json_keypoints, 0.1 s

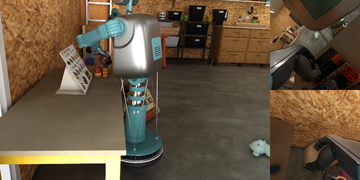R 498 -329 1038, 1 0 -100, 100 -9 1, 59, tips 15 10 125, 21 84 125, 4 83 125. L 356 -128 800, -1 0 -100, 88 47 -1, 1, tips 18 -35 104, 19 -58 105, 6 -43 75. Base. Camera -650 1544 1223, 38 -87 -31, -91 -41 5
{"right": {"points": [497.6, -328.4, 1158.1, 459.1, -325.2, 1037.8, 537.7, -332.0, 1038.3], "thumb": [14.7, 9.7, 124.5], "index": [20.8, 83.8, 125.4], "middle": [4.4, 83.3, 125.0]}, "left": {"points": [356.5, -127.6, 919.6, 364.9, -123.2, 799.5, 346.8, -132.9, 799.6], "thumb": [18.3, -35.1, 104.1], "index": [19.0, -57.9, 104.6], "middle": [6.2, -43.5, 74.7]}, "base": [0.0, 0.0, 0.000]}

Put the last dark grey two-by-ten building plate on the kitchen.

{"right": {"points": [498.5, -328.8, 1158.1, 460.0, -325.6, 1037.9, 538.3, -332.3, 1038.3], "thumb": [14.9, 9.3, 124.5], "index": [20.8, 83.6, 125.4], "middle": [4.4, 83.1, 125.0]}, "left": {"points": [356.1, -127.0, 904.7, 367.8, -120.7, 784.7, 344.4, -133.2, 784.7], "thumb": [16.3, -32.2, 109.1], "index": [16.8, -63.9, 111.6], "middle": [6.1, -44.0, 74.8]}}
